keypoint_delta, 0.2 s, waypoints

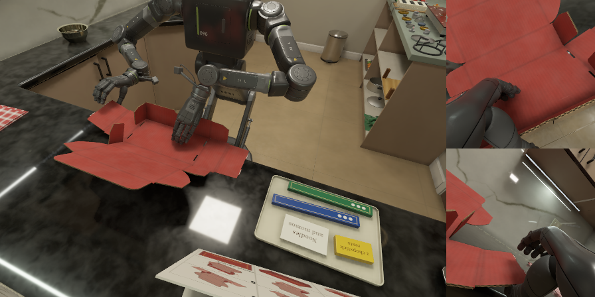R -423 560 790, -35 62 -71, -27 -79 -55, 61, tips 15 8 124, 21 84 125, 4 84 125, -13 85 122, -27 87 109. L -128 591 700, -23 94 25, 37 -15 92, 96, tips 16 8 123, 21 -106 124, 4 -106 125, -13 -107 121, -28 -104 102. Base. Camera 621, 3 71 71, 100 -4 0

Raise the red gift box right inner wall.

R527418464515519534509545521t500502500i500500500m500500500r500500500 L501515496503490512504504515t500499501i500500500m500500500r494498501 B500500500
